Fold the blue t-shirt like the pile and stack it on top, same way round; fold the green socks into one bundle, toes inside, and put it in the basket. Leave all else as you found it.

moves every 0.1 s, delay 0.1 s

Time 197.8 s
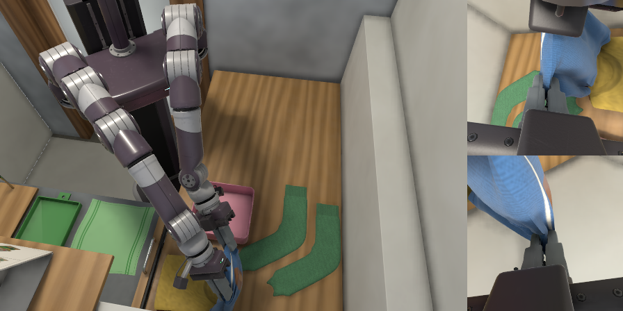C556 R494735296542575449585448493008e430660374 L497735328543566439419559507007e467645411

R475507504500501503500 L475508505500500501500
R474508504499501503500 L473508505
R473509503499501504500 L472509505500501501500
R474509503500501504500 L474509504
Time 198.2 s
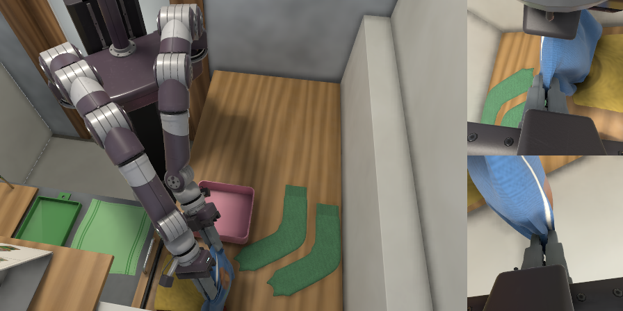C556 R483739298538577448587452492008e427653373 L486739329543567439419558507007e461647411

R484506502 L483506503
hold
hold
R501498501
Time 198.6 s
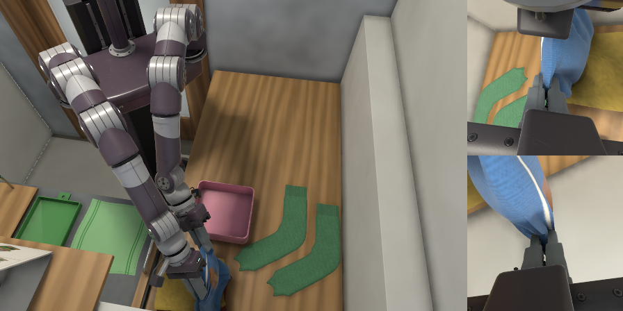C556 R477741298535578449589454491008e425652372 L480741329542567439419558507007e457649410

hold
hold
R499499501499500500500
hold
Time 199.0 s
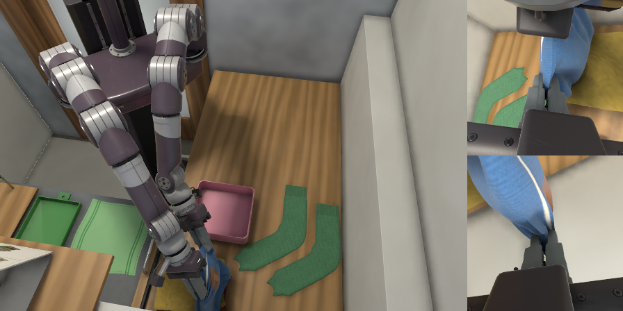C556 R477741298535578449589454492008e425652372 L480741330542567439419558507007e457649410

hold
hold
R490504502500500503500 L490504504500500501500
R480510504500500506500 L479510506
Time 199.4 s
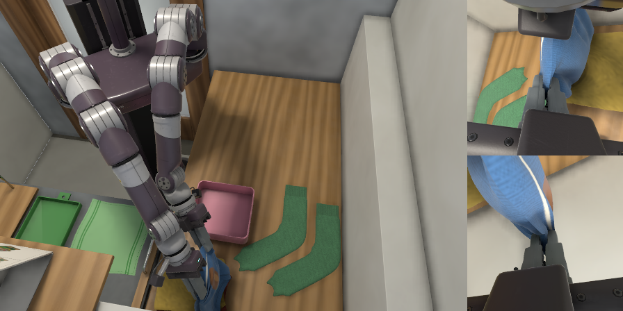C556 R477741298535578448589455492008e424652372 L480741330542567439418557507007e457649410

R476514505499501507500 L474514506499501501500
R476515505499501508500 L475515506499501502500
R477515505499501508500 L477516507499501502500
R479516505500501507500 L478516506499501502500
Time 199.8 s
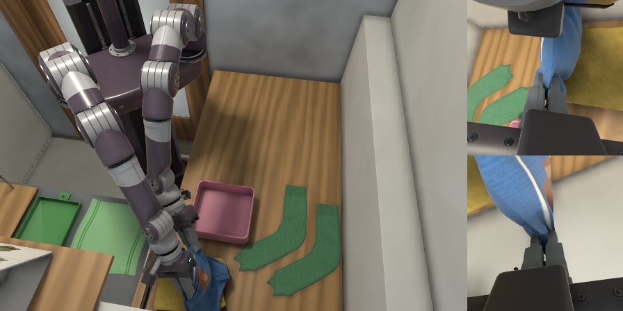C556 R467747300527581448593464492008e422654373 L470747331540568438417556507007e452653410

R480517504499501506500 L479517506499501502500
R479518504499500505500 L478517506499501503500
R479518504499500504500 L479518506499501503500
R480518504499501503500 L479519506499502502500
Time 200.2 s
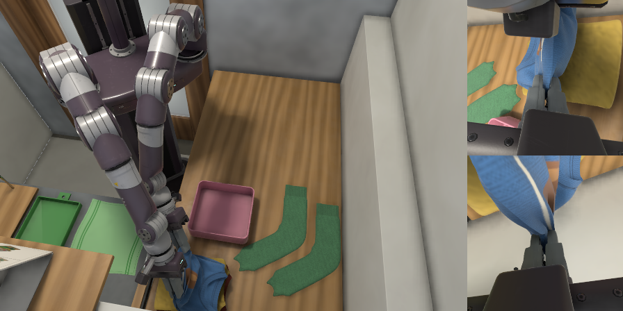C556 R459754301521583448595471492008e419659375 L462754333538568437416554507007e447659410

R482518504499501503500 L481518505499502502500
R482518503499501503500 L481518505499501502500
R484517501 L483517504499501502500
R485516501499500501500 L484516503499501502500
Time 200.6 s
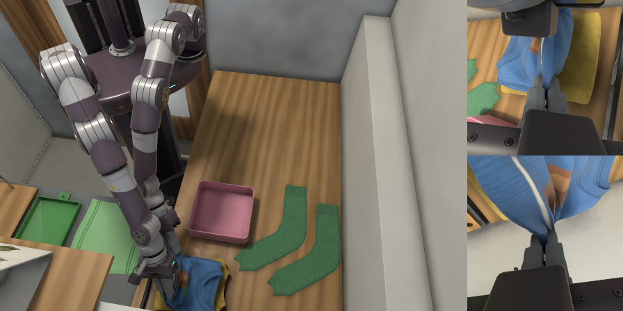C556 R450763303517583448596475491008e415665376 L453763334535568436414551507007e442666411

R487515502499500501500 L486515503
R488514501e496510501 L487514504e494521507
R490512501 L488512503
R490512502 L489512503
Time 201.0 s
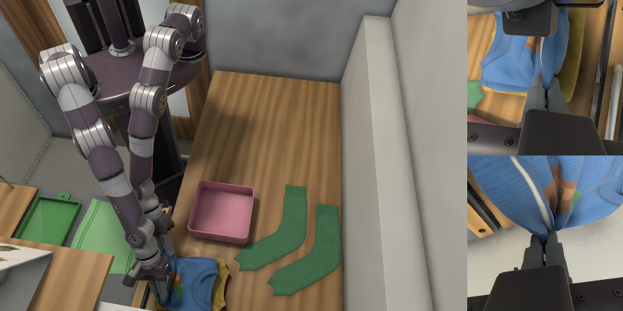C556 R444770303517583447597475491008e412670376 L448770334534568436414550507007e439674413

R491511501 L490512504
R492509500 L492509503
R496506501 L495506503
R499502501
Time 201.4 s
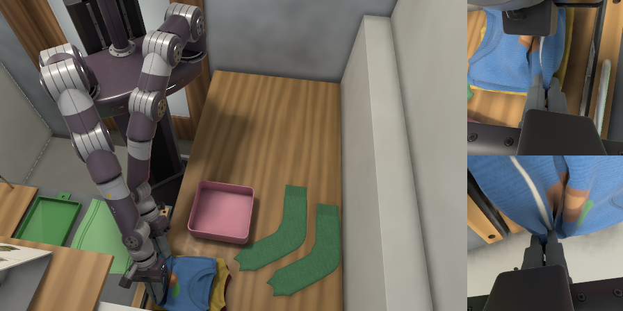C556 R441774303517583447597475491008e410675376 L444774335534568435414550507007e437680414

hold
hold
hold
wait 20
R502495500 L502495502
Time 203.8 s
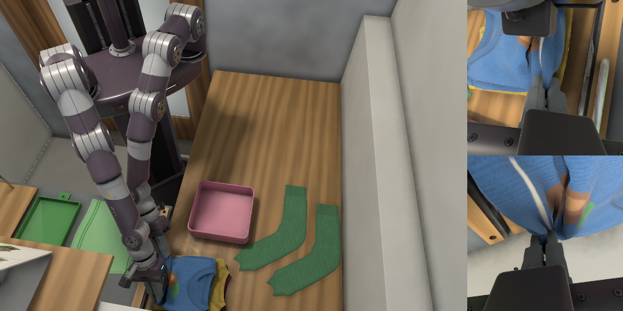C556 R441774303517583447597475491008e409675376 L444775335534568435414550507007e437681414

R504490500 L504490502
R506486500499500499500 L506487502
R507484500 L507484502
R509482500500500499500 L508482502
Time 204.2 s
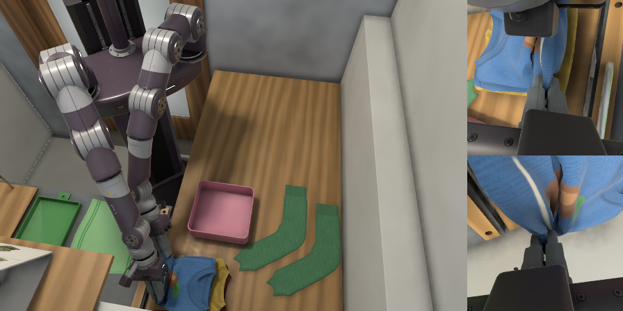C556 R443771303518583447596474492008e410672376 L446771335534568435414550508007e438677413

R511479500500500498500 L510480502
R513477500 L512477502500500499500
R515474500500500498500 L514474502
R516472500500500497500 L516473502501499499500
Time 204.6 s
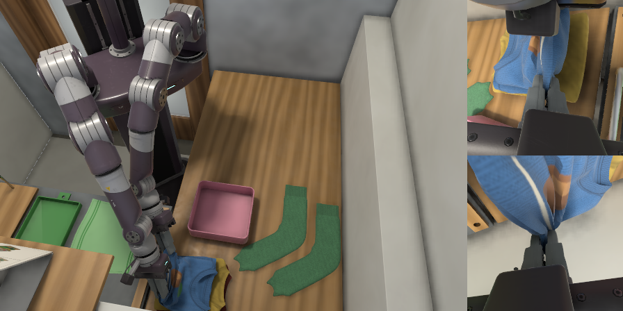C556 R446763303519583447596472492008e412665376 L449763335534568435414550508007e440668413

R517471500500500497500 L517472502501499498500
R518472501501500498500 L518472502501499498500
R518472501501500498500 L518472502
R519472501501500497500 L519472501501498499500
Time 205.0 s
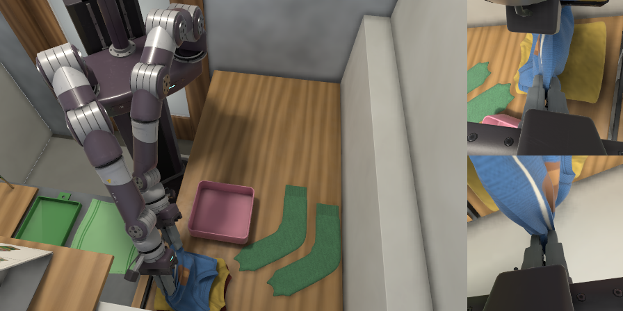C556 R454751303523583449595468492008e415654375 L457751335536569437415552508007e444657413

R519474501500500497500 L518474501
R518474500500500498500 L518474501500499499500
R518474500500500498500 L518474502500499499500
R519474501500500498500 L518474502500499499500
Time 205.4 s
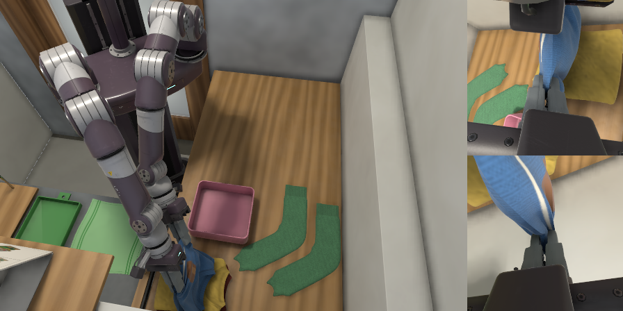C556 R462740302526582449593465491008e419644373 L465740334537569438415553508007e449647413

R519474501500500498500 L519474501
R520476502500499497500 L520475501501499499500
R521478501500499497500 L520478502
R520483500500500497500 L520482501500499499500
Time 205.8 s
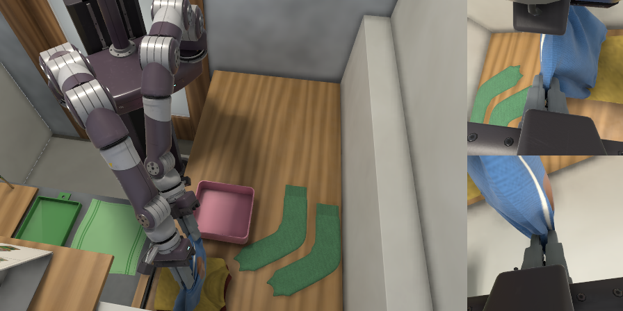C556 R469731302529582450592462492008e422637374 L472731334538569439416553508007e453638415

R521487500500500497500 L520487501
R522492500499500497500 L521492500500500499500
R523495500499500496500 L522495500499500498500
R524496499499500495500 L524497500
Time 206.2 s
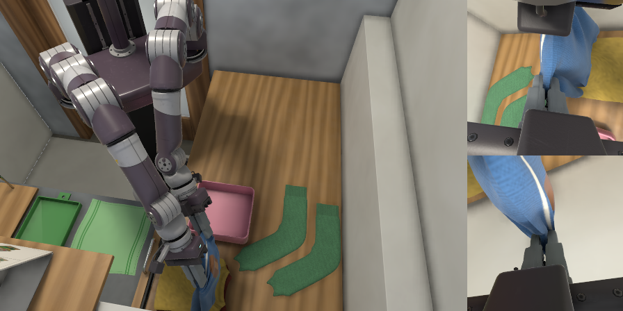C556 R479726302532580450591458492008e425637375 L482726333539569439417555508007e458634416

R524497499499500495500 L524497500
R524497499499500495500 L523498500500500498500
R523498499499500495500 L523498500
R520498499499500495500 L520498499
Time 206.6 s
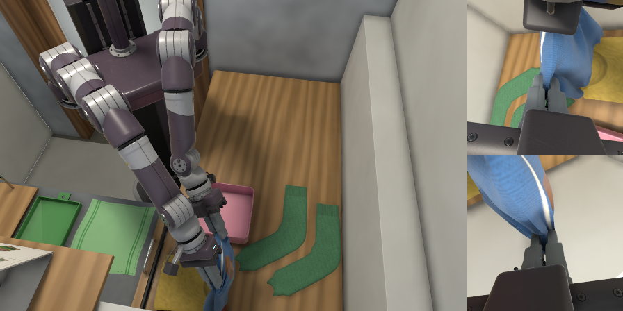C556 R489725301538578450588452492008e429642376 L492725333541568439418556508007e464634416

R518499499499500496500 L518498499499499499500
R516500499499500497500 L516500500499499498500
R514502499499500497500 L514502500
R512504499 L513505500
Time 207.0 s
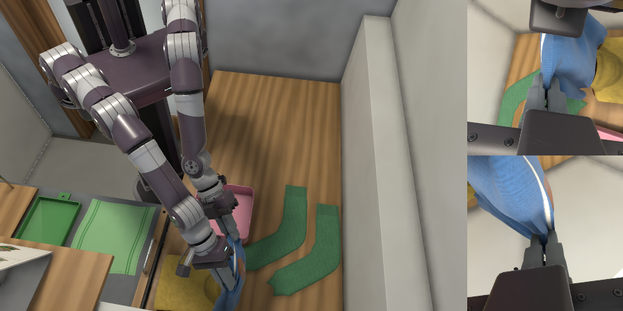C556 R497725300541576450585448492008e431649376 L500725332542567439419558507007e468636415

R511507500499500498500 L512506500499500499500
R511508499 L510509501
R509508499 L509509501500500499500
R506508500499500498500 L506509501
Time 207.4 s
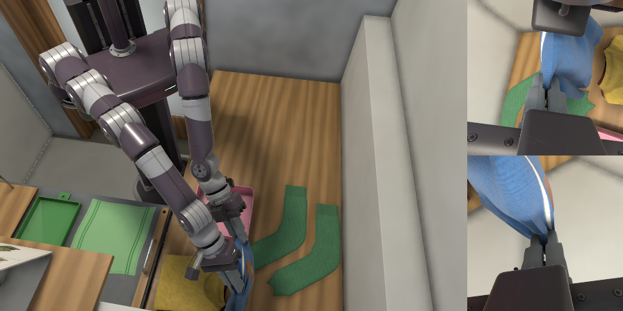C556 R502729299543575450584447493008e433657376 L505729331542567439419558507007e471639415

R503507501 L503508501
R498506501 L498506502
R493504502500501500500 L493505502
R488504502500501501500 L488504503
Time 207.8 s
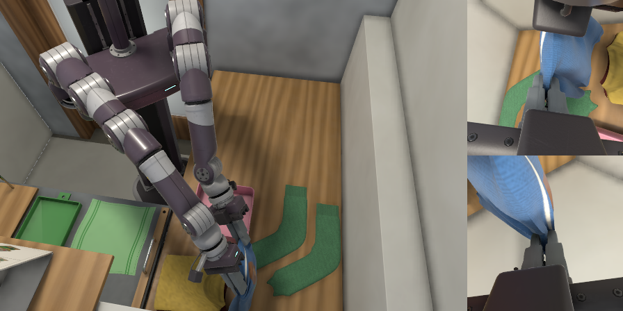C556 R503732299544574449584446493008e434663376 L506732331543567439419559508007e472643414

R484504502500500502500 L484503503
R481504503500500502500 L481504503
R480504503500500502500 L480505503
R479505503500500503500 L479506504
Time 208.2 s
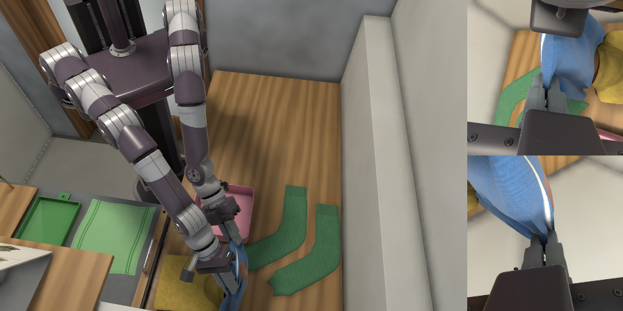C556 R497734300542575449585448492008e432657375 L500734332543567439419559508007e469643414

R478506503500500503500 L478507504
R477507502499501503500 L476508504
R475509502499501503500 L474509503499500501500
R473509502499501503500 L473510503
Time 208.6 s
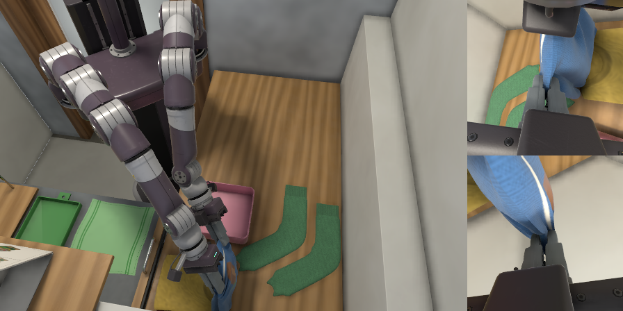C556 R488738301539577449587451492008e430652374 L491737332543567439419559507007e464645413

R473509502499501504500 L473509503500500501500
R482505502 L481505503
R493501502
hold
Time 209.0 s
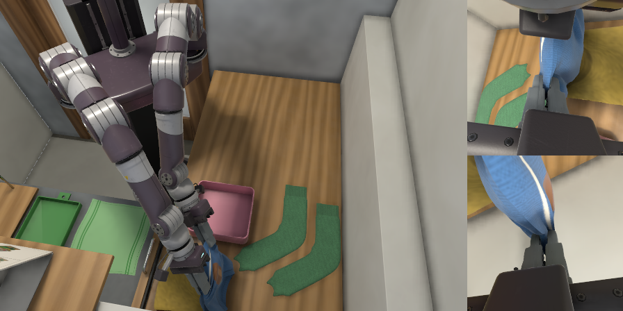C556 R479741301536578448589454492008e426650373 L482741333542567439419558507007e458647412

hold
L500500502
hold
hold
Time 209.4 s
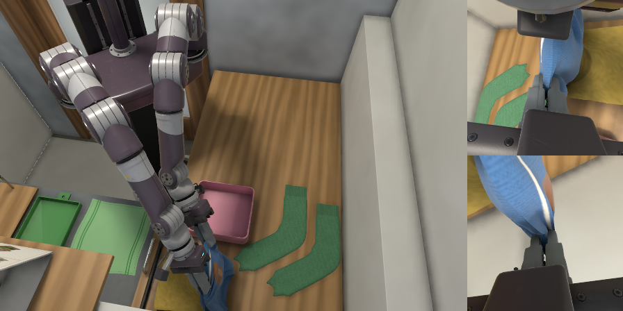C556 R479741301535578448589455492008e426650373 L482741333542567439419558508007e458647412

R499499501
hold
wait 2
R493504501500500501500e500501499 L493505502e497508502
R487510501500500503500e500502497 L487510502499500501500e494513502
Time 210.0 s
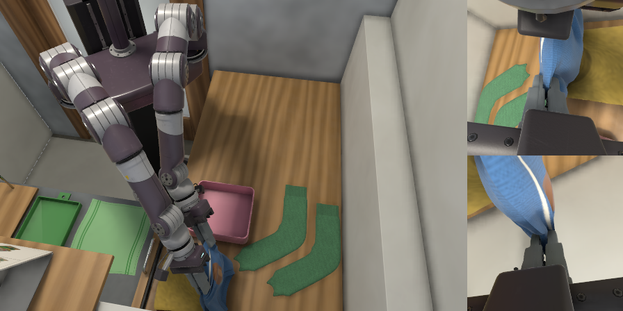C556 R479741301535578448589455492008e426650373 L482741333542567439419558508007e458647412

R485512501499500503500 L484512502
R485512500499501503500 L484512502
R485513501499501503500 L485513502499501501500
R486513501499500504500 L486513502
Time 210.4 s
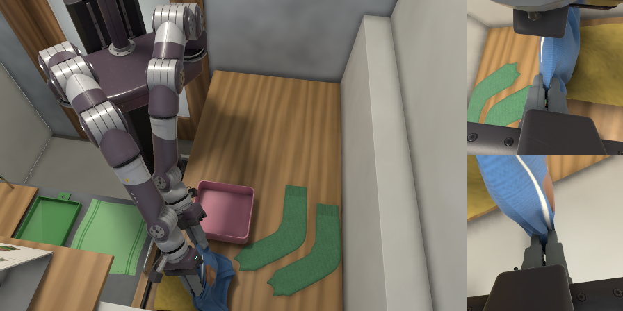C556 R473747301531579448591459492008e425652372 L476746333541567438418557507007e455652412

R487512501499500503500 L486514502
R486513501499501503500 L486513502499500501500
R486514500 L485514502
R487514501499500503500 L485514502499501501500
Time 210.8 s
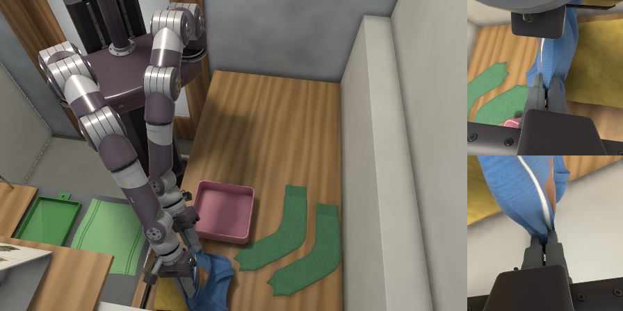C556 R467753301528580448592463492008e422657373 L470753333540567438418556507007e452658411

R488514501499500503500 L486515502
R488515500499501503500 L487516502
R488515500499501502500 L487515502499500501500
R488515501499500502500 L487515502
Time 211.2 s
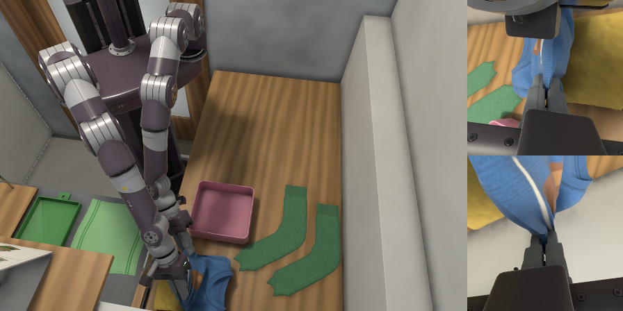C556 R461759301525581447594466491008e420662373 L465759333539567437417556508007e448664411

R489514501 L488515502499501501500
R489514501499501501500 L489515502499501501500
R490513501 L489514503
R491513500 L490513503
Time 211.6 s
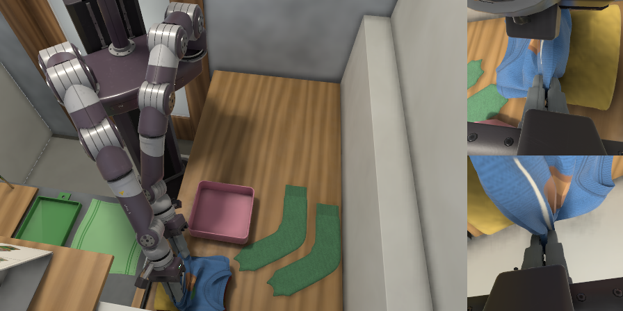C556 R457766301523581447594467491008e417668374 L460766332538567437417555508007e446671411

R491512500 L490512503
R492511501 L490512502
R493510501e493518505 L491512503
R493510501 L492510503
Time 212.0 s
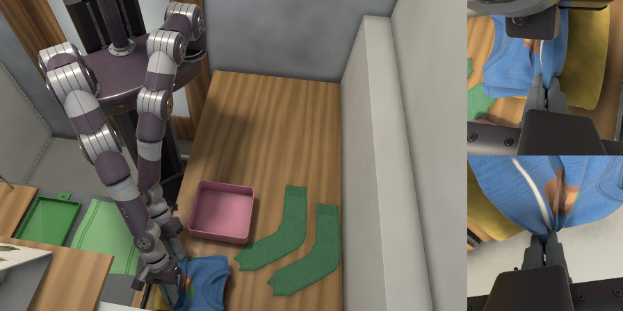C556 R453772301523581447594467491008e415674374 L456772332538567436417555508007e443678412

R496506501 L495505503
hold
hold
hold
R500499500
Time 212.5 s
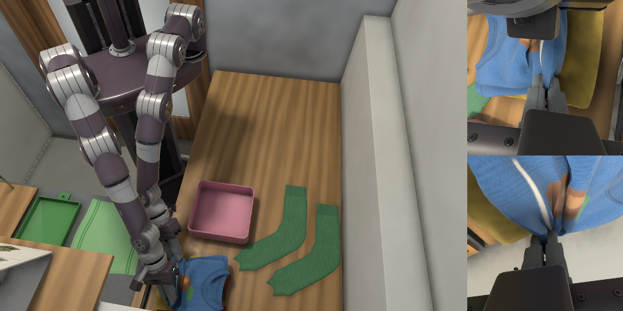C556 R451774301523581447594467491008e413678375 L455774333538567436417555508007e442681412

L499500502
R499499501499500500510 L498500502500500501510
R498499501499500500504 L497500503500500502505
R497500501500500501506 L496499503500500502504
R497499502 L496499502500500503500
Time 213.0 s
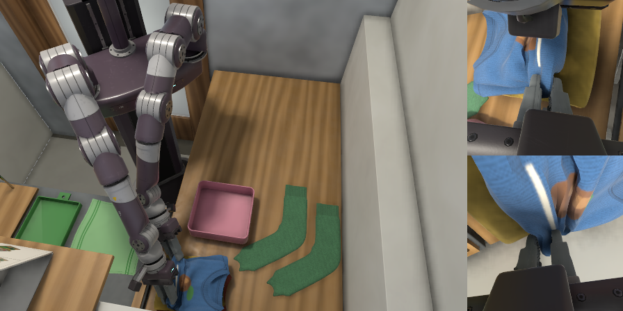C556 R451774301523581446594467491012e413678376 L454774333537568436416553508015e442681412

R496498502500500502509 L496499502500500503509
R495498502500500503500 L496498502500500503500
R495498502500500503507 L495498501500500504507
R496498502500500503500 L495498501500500504500
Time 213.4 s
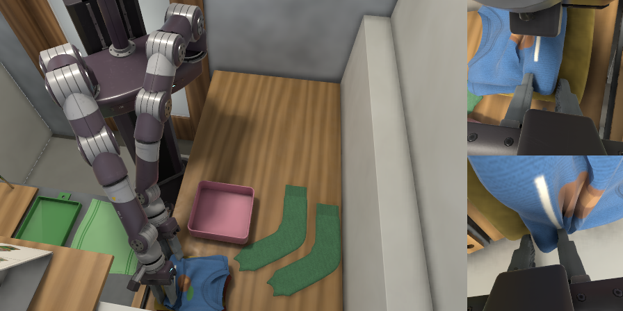C556 R449774301521582447595470491039e412677375 L452774333534569437414550508038e442679412

R497498502500500503504 L497498502500500503504
R498498502 L498499502500500502500
R498498502500500502500 L499499502500500502500
R499499502 L499499501
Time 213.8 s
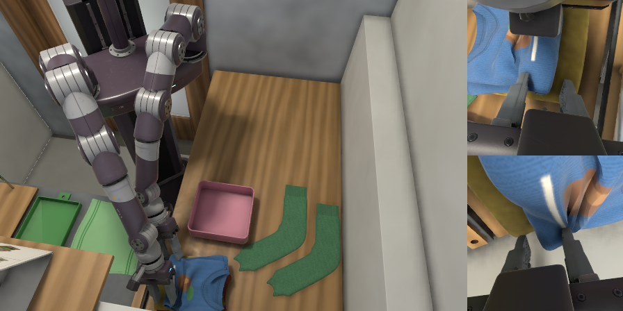C556 R447774301518583447596473491042e413677375 L450774333531571437412546508042e442678412

hold
hold
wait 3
R501498502 L501498503
R501498503
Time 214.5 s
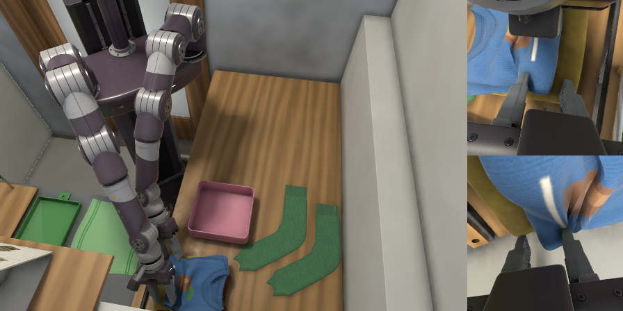C556 R447774301517583447596474491042e413676375 L450774333531571437411545508042e442678412

L501499502
hold
hold
R500500502500500502496 L500500501501500504496
